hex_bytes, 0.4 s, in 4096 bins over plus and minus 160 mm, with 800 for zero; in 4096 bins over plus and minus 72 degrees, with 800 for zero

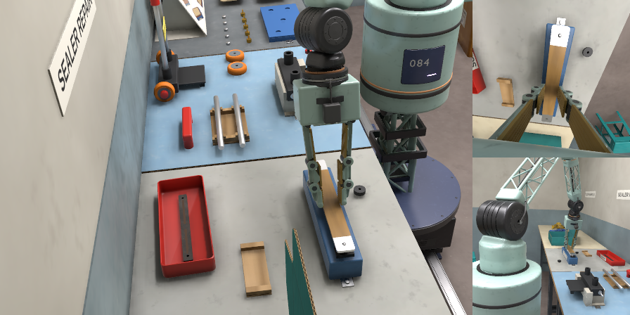R 138 784 914, 2 95 -30, 100 0 8, 35. Camera 1684, -5 59 80, 100 8 0

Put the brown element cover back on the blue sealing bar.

830806888800800800DD5
